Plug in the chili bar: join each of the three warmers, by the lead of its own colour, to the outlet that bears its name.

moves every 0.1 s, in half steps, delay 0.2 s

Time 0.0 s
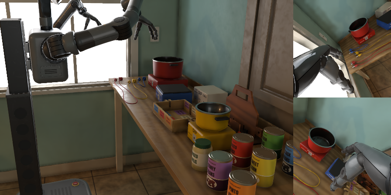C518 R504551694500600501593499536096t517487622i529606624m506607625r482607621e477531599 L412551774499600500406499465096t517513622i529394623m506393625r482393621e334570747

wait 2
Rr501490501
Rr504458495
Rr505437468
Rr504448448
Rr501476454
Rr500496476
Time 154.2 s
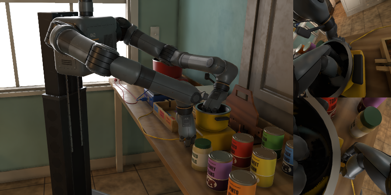C518 R551635525504579561509561421013t514531623i525561625m506562625r486543556e473547483 L574620538508598516563483576000t513458622i523455623m506455564r486457557e536565616

R526502511
R531502511
R533502512
R532502515
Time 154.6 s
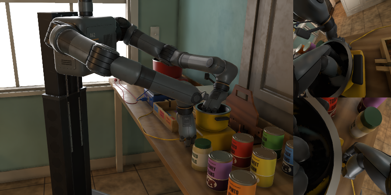C518 R551635525504579561509561421014t513531623i525560625m506562625r486543556e473547484 L574620538508598516563483576000t512458622i523455623m506455564r486457557e536565616

R531502513
R530502514
hold
R522502512502496495500
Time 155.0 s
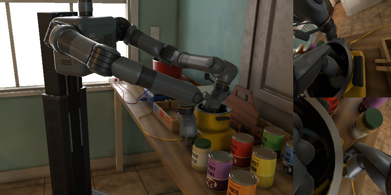C518 R552635525503579561509561421014t512531622i525560625m506562625r486543556e474547485 L574620538508598516563482576000t512457622i523456622m506455564r486457557e536565616

R517502510502494495500
R511502506502492495500
R506502504502490495500 Li499512494
R504502505502490495500 Lt506486494i499511494
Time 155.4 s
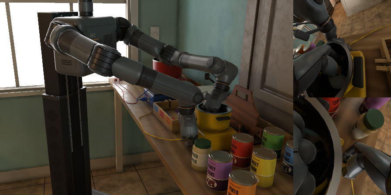C518 R553635525503579561511561421014t513531623i525561625m506562625r486543556e474547484 L574620538508598516563483576000t512457622i523457622m506455564r486457557e536565617

R504502505 Lt504502501i501494502m500501501r500501501
Lt503502501i500495502m500501504r500502504
R504502505 L502516499t506484494i499513493
Lm500500501r500500501
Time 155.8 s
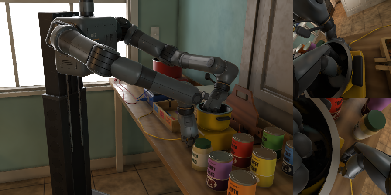C518 R552635525502579562515561422013t515531623i525561625m506561625r486543556e473547483 L574620538508598516562483576000t512456622i523455623m506455564r486457557e536565617

Lm500499498r500499498
Lm500500497
R506502504 Lt507483494m500500498r500499498
R509502505502500499500
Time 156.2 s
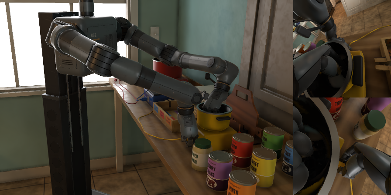C518 R552635525502579562515561422013t515531623i525561625m506561625r486543556e472547483 L574620538508598516562483576000t512456622i523457622m506455566r487458558e536565616

R511502506500504500500 Lm500499499
R515502509500504500500 L501516502t507486495i499510495r500500499
R519502509500504500500 Lt506487495i499509496
R522502510502506499500 Lt506488495i499508496m500501501r500501500
